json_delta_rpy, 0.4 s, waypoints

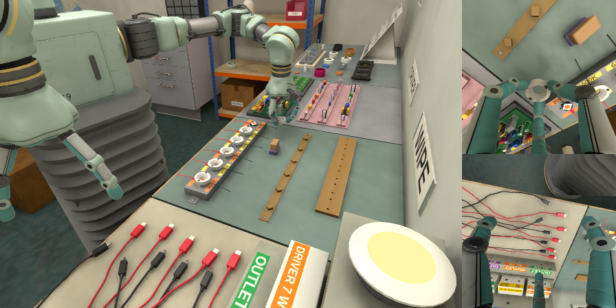R 433 -132 224, 0 0 -100, 0 100 0, 142, tips 0 -82 147, 71 41 147, -71 41 147. L 350 499 61, 1 1 -100, 13 -99 -1, 34, tips 0 23 145, 23 -13 145, -21 -13 145. Base. Camera 837 -156 470, -62 55 -56, 69 72 -6

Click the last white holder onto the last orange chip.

{"right": {"position": {"x": 0.1, "y": 0.1, "z": 0.0}}, "left": {"position": {"x": -81.1, "y": -35.9, "z": 0.1}, "rotation": {"roll": -0.3, "pitch": 0.4, "yaw": 0.0}, "grip": 0.13, "thumb": {"thumb_x": 0.0, "thumb_y": -23.0, "thumb_z": -11.5}, "index": {"index_x": -30.0, "index_y": 18.0, "index_z": -18.5}, "middle": {"middle_x": 29.0, "middle_y": 17.5, "middle_z": -18.5}}, "base": {"forward": 0.0, "left": 0.2, "turn_left": 0.0}}
